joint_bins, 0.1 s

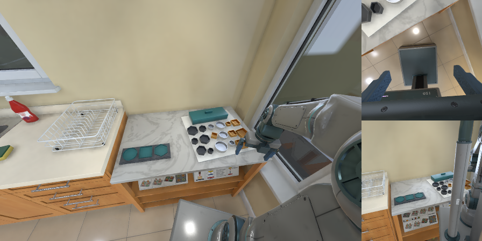R joints 9 -4 -3 129 0 56 -11, 372 -63 271, 0 0 -100, 0 -100 0, 110. Torso joints 549. Base. Head 14 42. Camera 3 170 747, 72 18 -67, 25 -97 0

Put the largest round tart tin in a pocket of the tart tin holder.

128 127 128 128 128 128 129 255 128 140 128 137 128 128
